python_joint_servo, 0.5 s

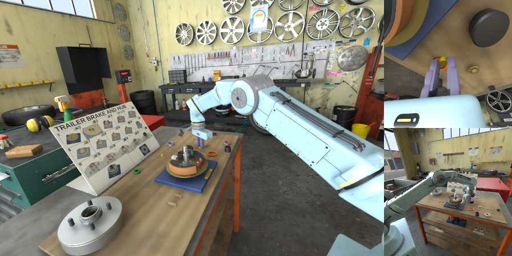R joints 6 59 -4 54 -19 80 59, 735 -88 73, 0 0 -100, 100 -1 0, 15. Torso joints 503. Base. Camera 137 382 451, 76 -55 -36, -61 -79 -8
arm.servo_j([0.100, 1.023, -0.068, 0.940, -0.337, 1.394, 1.026])
arm.gripper.move(0.015)
torso.move(0.503)
base.move(0.000, 0.000, 0.000)

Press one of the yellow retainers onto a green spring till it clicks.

arm.servo_j([0.025, 0.820, -0.006, 1.109, -0.407, 1.430, 0.942])
arm.gripper.move(0.006)
